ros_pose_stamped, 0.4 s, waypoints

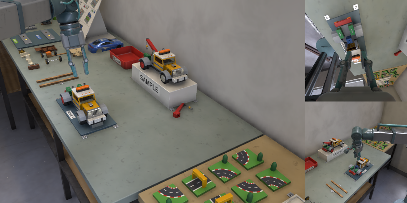R 520 -425 141, -21 -10 -97, 6 -99 9, 25. Base. Camera -474 -401 620, 82 -23 -53, -26 -96 1
pose: {position: {x: 0.5199, y: -0.4251, z: 0.1409}, orientation: {x: 0.992, y: 0.027, z: -0.109, w: 0.050}}
gripper: {position: 0.0249}
base: {forward: 0.0000, left: 0.0000, turn_left: 0.000}

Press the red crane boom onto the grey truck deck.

pose: {position: {x: 0.4950, y: -0.4862, z: 0.1457}, orientation: {x: 0.934, y: -0.346, z: -0.023, w: 0.083}}
base: {forward: 0.0002, left: 0.0001, turn_left: 0.000}
